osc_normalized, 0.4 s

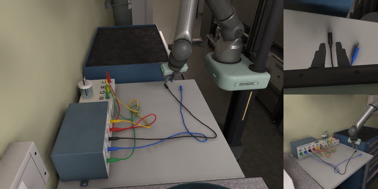R 415 226 55, 10 -46 -88, -97 -23 0, 20. Camera 589 1093 587, -4 -82 -57, -100 7 -3

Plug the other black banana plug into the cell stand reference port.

[0.012, -0.037, -0.082, -0.001, 0.001, -0.017, 0.63]
